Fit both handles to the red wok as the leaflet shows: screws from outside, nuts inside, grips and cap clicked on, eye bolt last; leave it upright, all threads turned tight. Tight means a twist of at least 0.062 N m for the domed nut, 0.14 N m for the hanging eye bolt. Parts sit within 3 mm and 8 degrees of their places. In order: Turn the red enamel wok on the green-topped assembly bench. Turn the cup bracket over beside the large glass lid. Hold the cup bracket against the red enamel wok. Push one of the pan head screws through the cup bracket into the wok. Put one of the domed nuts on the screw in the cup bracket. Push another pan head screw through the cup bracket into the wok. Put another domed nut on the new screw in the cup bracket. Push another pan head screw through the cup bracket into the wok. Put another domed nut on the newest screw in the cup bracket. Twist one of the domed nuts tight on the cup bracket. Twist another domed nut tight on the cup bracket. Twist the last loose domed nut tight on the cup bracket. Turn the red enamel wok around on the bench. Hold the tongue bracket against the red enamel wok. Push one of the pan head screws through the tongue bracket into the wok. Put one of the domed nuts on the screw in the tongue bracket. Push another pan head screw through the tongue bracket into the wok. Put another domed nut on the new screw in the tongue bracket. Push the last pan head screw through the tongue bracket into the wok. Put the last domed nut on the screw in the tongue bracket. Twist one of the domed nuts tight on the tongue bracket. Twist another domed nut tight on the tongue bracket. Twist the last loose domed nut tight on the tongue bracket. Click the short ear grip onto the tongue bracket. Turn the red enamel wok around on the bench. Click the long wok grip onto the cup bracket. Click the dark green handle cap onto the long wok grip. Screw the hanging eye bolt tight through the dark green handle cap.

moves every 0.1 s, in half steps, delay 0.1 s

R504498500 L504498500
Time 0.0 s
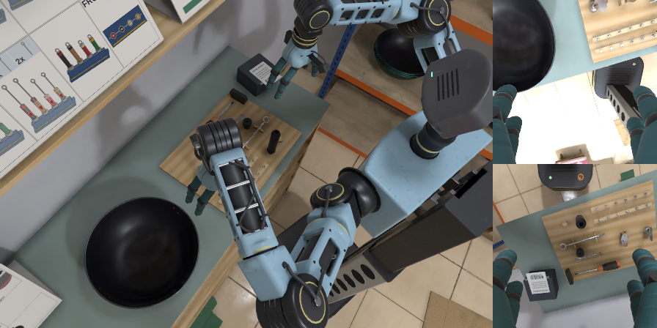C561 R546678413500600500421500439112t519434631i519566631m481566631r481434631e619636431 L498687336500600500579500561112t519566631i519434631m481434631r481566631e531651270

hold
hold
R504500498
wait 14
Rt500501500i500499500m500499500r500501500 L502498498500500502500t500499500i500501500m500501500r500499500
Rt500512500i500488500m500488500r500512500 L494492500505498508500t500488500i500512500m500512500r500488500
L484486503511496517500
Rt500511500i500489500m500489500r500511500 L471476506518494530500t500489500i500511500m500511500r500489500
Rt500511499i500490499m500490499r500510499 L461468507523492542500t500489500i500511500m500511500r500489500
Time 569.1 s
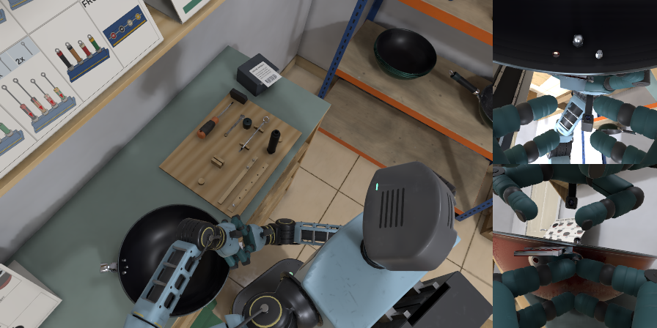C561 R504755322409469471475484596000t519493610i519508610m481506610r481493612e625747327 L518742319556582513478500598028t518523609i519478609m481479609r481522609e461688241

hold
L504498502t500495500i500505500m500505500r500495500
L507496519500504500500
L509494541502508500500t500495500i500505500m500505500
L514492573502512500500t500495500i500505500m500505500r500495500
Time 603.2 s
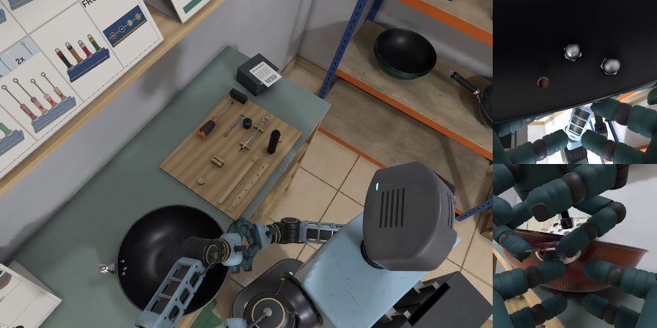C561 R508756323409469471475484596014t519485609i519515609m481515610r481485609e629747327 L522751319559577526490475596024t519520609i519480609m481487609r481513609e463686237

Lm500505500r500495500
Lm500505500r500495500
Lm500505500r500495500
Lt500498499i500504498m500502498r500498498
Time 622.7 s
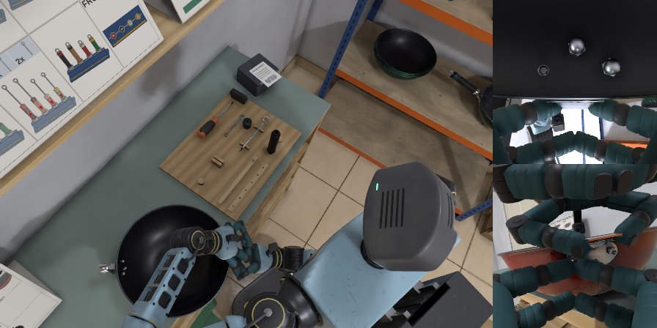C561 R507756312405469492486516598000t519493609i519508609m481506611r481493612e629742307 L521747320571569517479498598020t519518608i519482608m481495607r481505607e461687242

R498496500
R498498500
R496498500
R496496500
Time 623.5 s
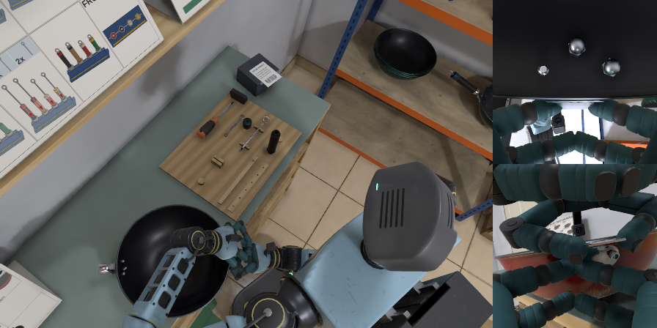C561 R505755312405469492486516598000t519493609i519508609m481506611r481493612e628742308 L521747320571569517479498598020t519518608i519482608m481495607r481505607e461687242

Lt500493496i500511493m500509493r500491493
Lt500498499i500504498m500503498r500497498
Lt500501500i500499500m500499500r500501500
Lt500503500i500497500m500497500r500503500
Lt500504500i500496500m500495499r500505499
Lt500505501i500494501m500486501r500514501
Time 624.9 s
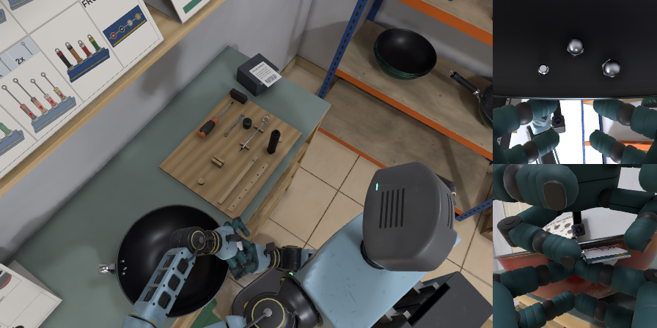C561 R505755312405469492486516598000t519493609i519508609m481506611r481493612e628742308 L521747320571569517479498598028t519522609i519478609m481478609r481521609e461687242

L492488497
L484480495
L478474494
R500498498 L476474494
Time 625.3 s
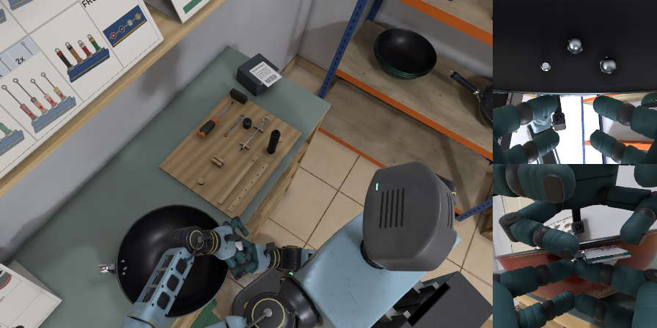C561 R505755312405469492486516598000t519493609i519508609m481506611r481493612e628742308 L520746320571569517479499598028t519522609i519478609m481478609r481522609e461686241

R498498498 L480478494
hold
R500498500
hold
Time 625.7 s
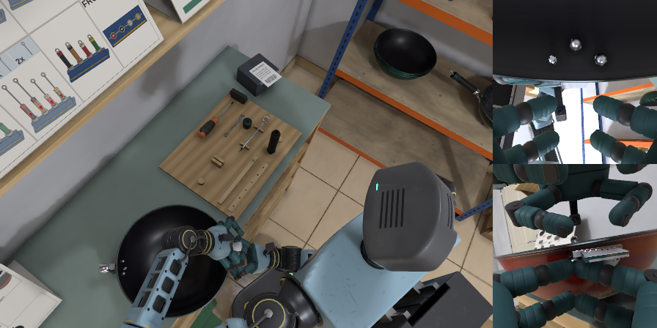C561 R505755312405469492486516598000t519493609i519508609m481506611r481493612e627742307 L516742319571569517478498598028t519522609i519478609m481478609r481522609e462685238

hold
hold
hold
hold
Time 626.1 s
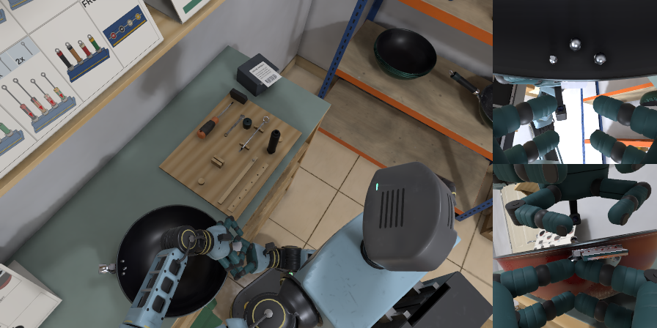C561 R505755312405469492486516598000t519493609i519508609m481506611r481493612e627742308 L516742319571569517479498598028t519522609i519478609m481478609r481522609e462685238

L502498500
L505500508500500502500t500495500i500505500m500505500r500495500
L508502527498502504500
L516506553495504508500t500495500i500505500m500505500r500495500
L521512582493506511500t500495500i500505500m500505500r500495500
L530514605493508515500t500498499i500503498m500503498r500497498
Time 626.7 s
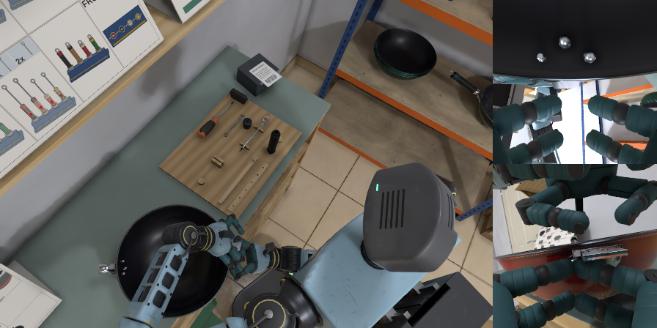C561 R505755312405469492487516598000t519493609i519508609m481506611r481493612e627742307 L517742321570570516479499598020t519518609i519481609m481482609r481518609e461686242

L532516619492508519500t500498500i500503500m500502500r500498500e485518655
L534516625492508521500t500497498i500505497m500505497r500495497e499508664
L534518625492508525500t500499501i500501501m500501501r500499501
L536516625494508526500t500497499i500504498m500504498r500496498
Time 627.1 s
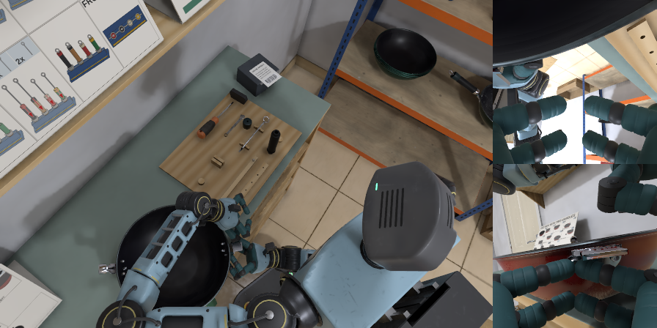C561 R505755312405469492487516598000t519493609i519508609m481506611r481493612e627742307 L521745340564576508485503599012t519514608i519486608m481486608r481514608e458690266

L536518625496506528500t500501502i500499502m500499502r500501502
L536516625496506530500t500501501
L536516625497506532500
L536516625499504532500
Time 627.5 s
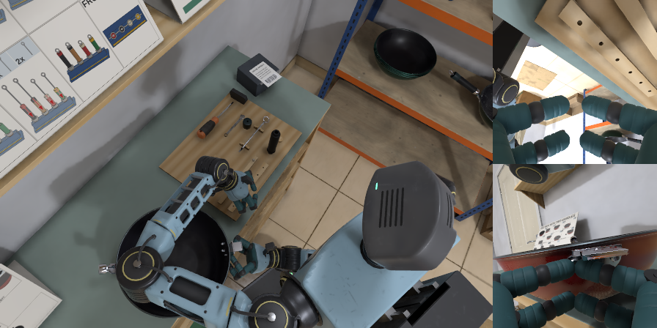C561 R505755312405469492487516598000t519493609i519508609m481506611r481493612e627742307 L526749360553585501489505599010t519514609i519487609m481487609r481513608e463689291

L536518623501504532500i500499500m500499500r500501500
L534518623503504534500
L534516623505502535500
L533514613507502533500
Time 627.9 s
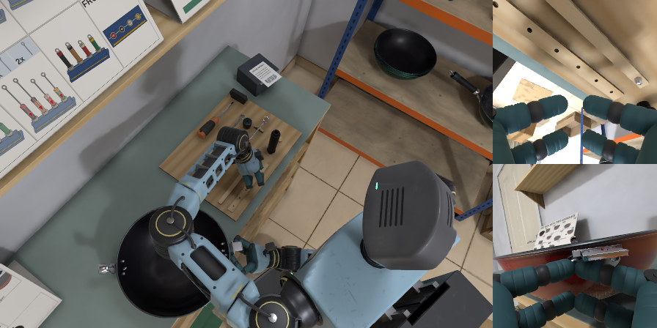C561 R505755312405469492487516598000t519493609i519508609m481506611r481493612e627742307 L530752377540592499491505599012t519514609i519486609m481486609r481514609e477688313

L529512593508500529500
L519510566508500521500
L511504537
L503502516505500506500
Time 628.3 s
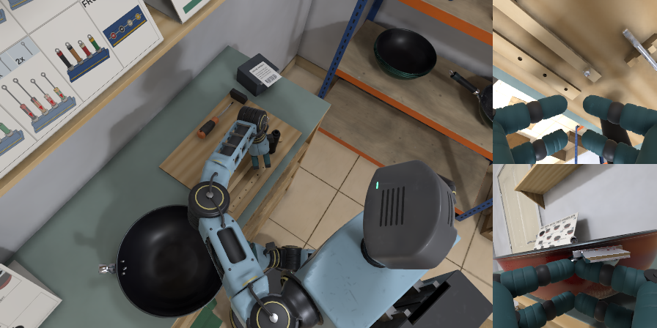C561 R505755312405469492487516598000t519493609i519508609m481506611r481493612e627742307 L534754395525597500492502600012t519514609i519486609m481486609r481514609e495687325

hold
hold
hold
hold
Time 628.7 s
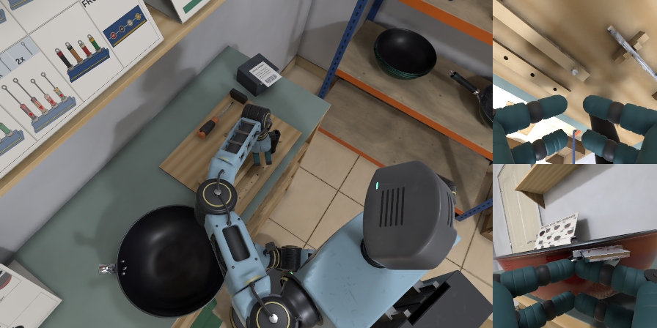C561 R505755312405469492486516598000t519493609i519508609m481506611r481493612e627742307 L535755398521598502492500600012t519514609i519486609m481486609r481514609e498687327

hold
hold
L498498498
hold
hold
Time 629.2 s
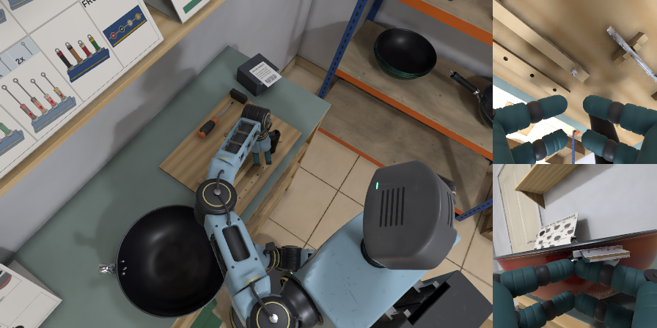C561 R505755312405469492486516598000t519493609i519508609m481506611r481493612e627742307 L535755398521598502492499600012t519514609i519486609m481486609r481514609e497687326

hold
L500508498
L500520498
L500536496
L498548498498500500500
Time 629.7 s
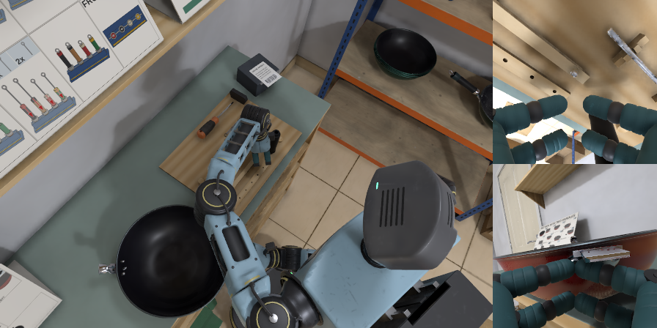C561 R505755312405469492486516598000t519493609i519508609m481506611r481493612e627742307 L534756398521598502492500600012t519514609i519486609m481486609r481514609e498687326

L498550498
L498544498
L500532498
L500520498
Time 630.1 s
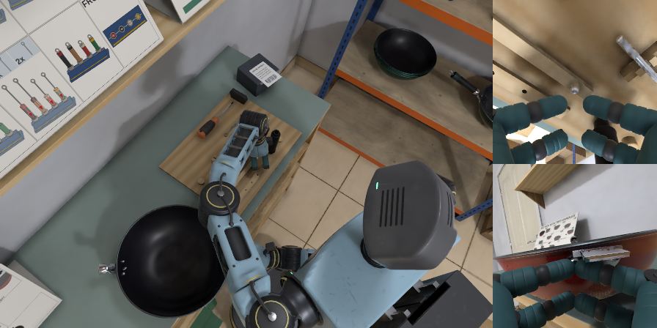C561 R505755312405469492486516598000t519493609i519508609m481506611r481493612e627742307 L534763398521598501492501600012t519514609i519486609m481486609r481514609e500692327

hold
hold
hold
hold
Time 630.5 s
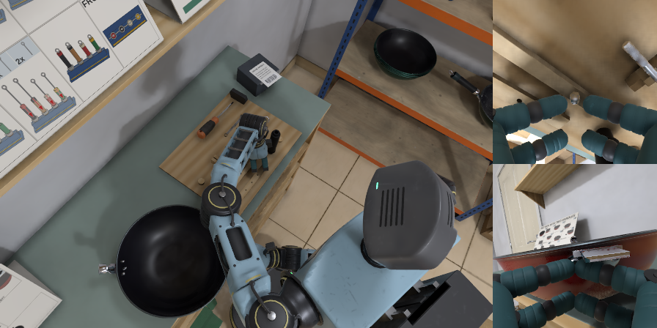C561 R505755312405469492486516598000t519493609i519508609m481506611r481493612e627742307 L534766398521598501492501600012t519514609i519486609m481486609r481514609e501693327

Lt500495500i500505500m500505500r500495500
hold
Lt500495500i500505500m500505500r500495500
Lt500495500i500505500m500505500r500495500
Lt500495500i500505500m500505500r500495500
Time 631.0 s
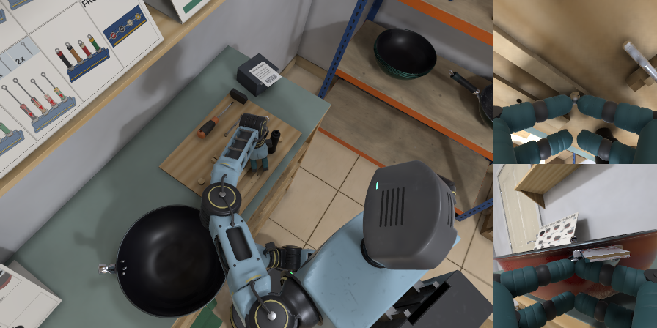C561 R505755312405469492486516598000t519493609i519508609m481506611r481493612e627742307 L534766398521598501492501600002t519509609i519490609m481491609r481509609e501693327

Lt500499499i500501499m500501499r500500499
Lt500499498i500503497m500502498r500499498
Lt500498497i500504496m500502497r500498497
Lt500497498i500505497m500503498r500496498
Li500504498m500503498
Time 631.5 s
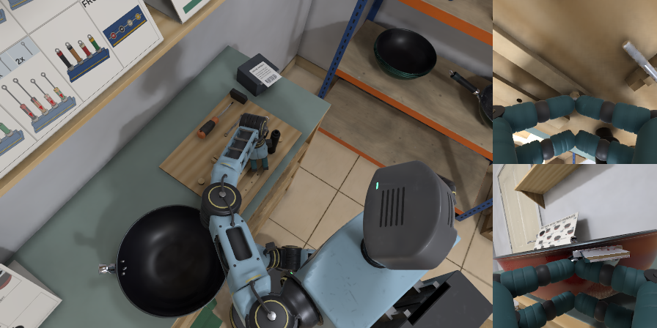C561 R505755312405469492486516598000t519493609i519508609m481506611r481493612e627742307 L534766398521598501492501600000t519508609i519492609m481493608r481507608e501693327

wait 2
L500498498
L500494498
L500490498
L502486498
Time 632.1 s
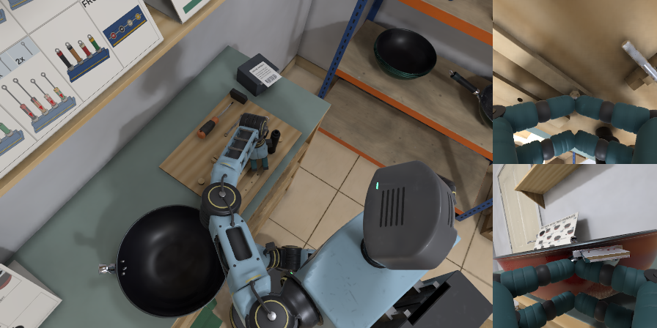C561 R505755312405469492486516598000t519493609i519508609m481506611r481493612e627742307 L534766398521598501492501600000t519507608i519493608m481494608r481506608e500693327

L502482498
L502476498t500497498i500505497m500504497r500496497
L500472498
L500470498
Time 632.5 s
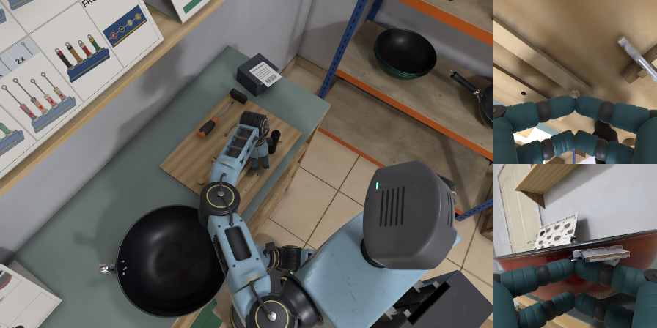C561 R505755312405469492486516598000t519493609i519508609m481506611r481493612e627742307 L534763398521598501492500600000t519507608i519493609m481494608r481506608e500691327

L500476498
hold
hold
hold
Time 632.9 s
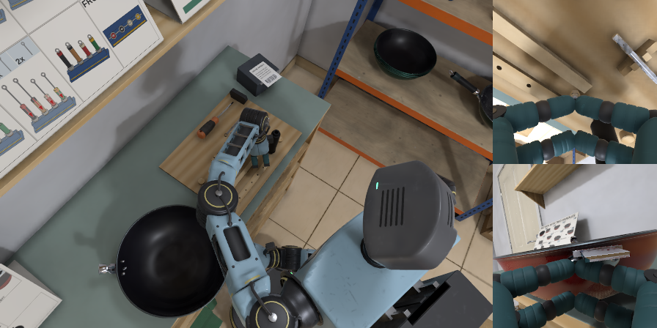C561 R505755312405469492486516598000t519493609i519508609m481506611r481493612e627742307 L534759398521598501492500600000t519507608i519493609m481494608r481506608e498689327

hold
Lt500497499m500502501r500498501
hold
Li500505496m500503497r500497497
Lt500497498m500503497r500497497
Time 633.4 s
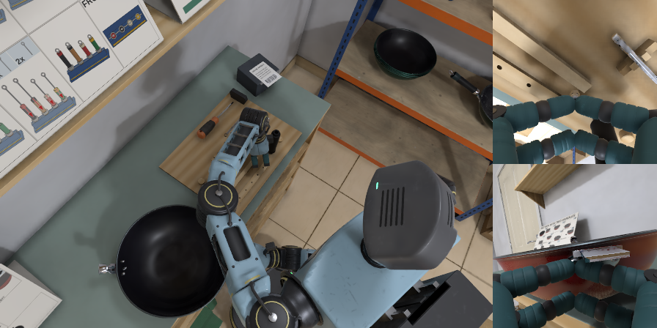C561 R505755312405469492486516598000t519493609i519508609m481506611r481493612e627742307 L534759398521598501492501600000t519507609i519493609m481493609r481506609e499689327

hold
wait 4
L493490481494482500500
L483482461486462497500
L469470433474434496500
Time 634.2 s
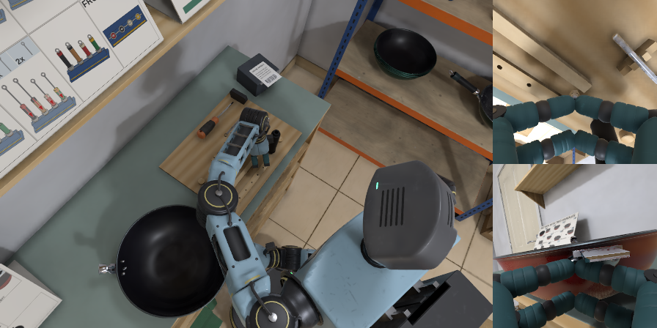C561 R505755312405469492486516598000t519493609i519508609m481506611r481493612e627742307 L534759398521598501491501600000t519507609i519493609m481494608r481506608e498689326

L459462410464412493500
L452452396458398493500
L451448390452392492500e406462428
L451444390451392490500
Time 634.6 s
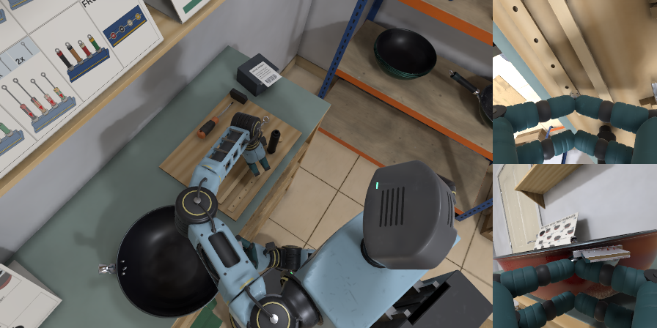C561 R505755312405469492486516598000t519493609i519508609m481506611r481493612e627742307 L528754386524597496451516586000t519507609i519493609m481494608r481506608e485685319

L451444390449392490500
L451444392447394492500
L451446392443396491500
L453448392441398489500
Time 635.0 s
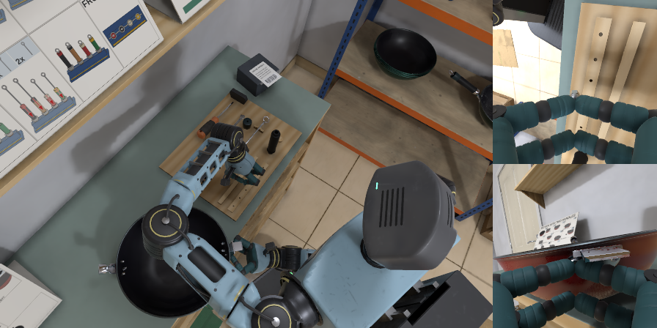C561 R505755312405469492486516598000t519493609i519508609m481506611r481493612e627742307 L521745369534593489414536537000t519507609i519493609m481494608r481506608e471679306

L452452394441400489500
L454456394439400489500
L454462396437402489500
L454472396435406487500
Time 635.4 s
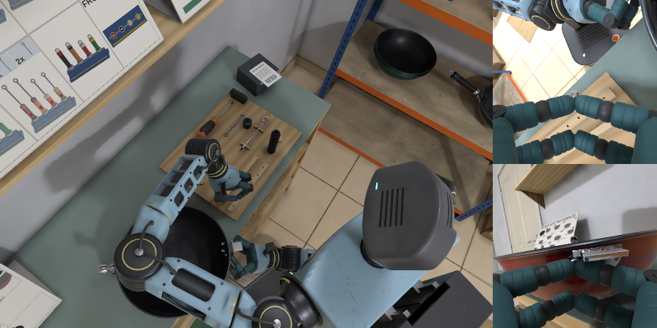C561 R505755312405469492486516598000t519493609i519508609m481506611r481493612e627742307 L513737352547587484413543474000t519507609i519493609m481494608r481506608e462676290

L454482398435408485500
L456494398435410483500
L456508398433412481500
L458528400433418481500
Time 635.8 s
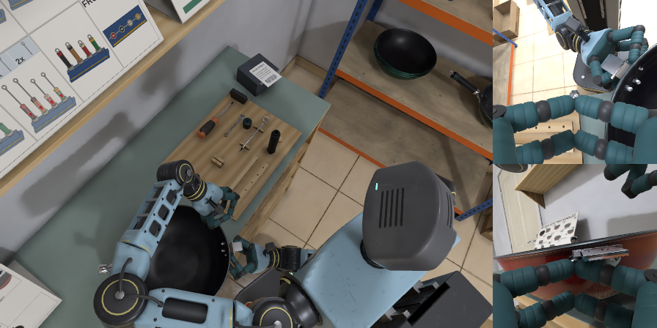C561 R505755312405469492486516598000t519493609i519508609m481506611r481493612e627742308 L506733335562577485444530423000t519507609i519493609m481494608r481506608e457676270

L460548404434422479500
L463572411438430479500
L468588419443438479500
L483584436455452482500e507518460
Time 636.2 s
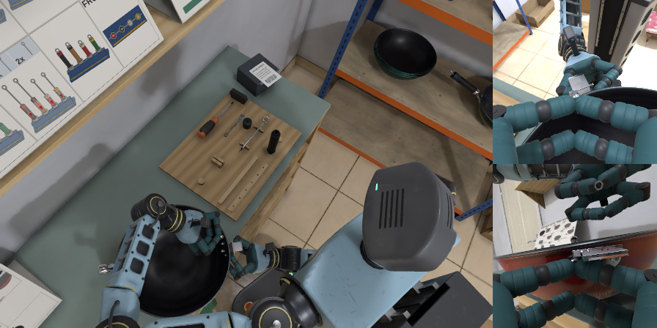C561 R505755312405469492486516598000t519493609i519508609m481506611r481493612e627742308 L499739320576564491487502401000t519507609i519493609m481494608r481506608e458680253

L500570454467466487500e506514480
L514544475480480494500
L521526488
L518512497
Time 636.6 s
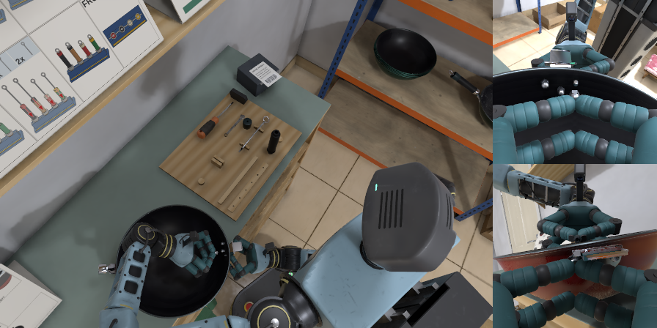C561 R505755312405469492486516598000t519493609i519508609m481506611r481493612e627742308 L498751312583556496509480402000t519507609i519493609m481494608r481506608e459683248

L512504499
hold
hold
hold
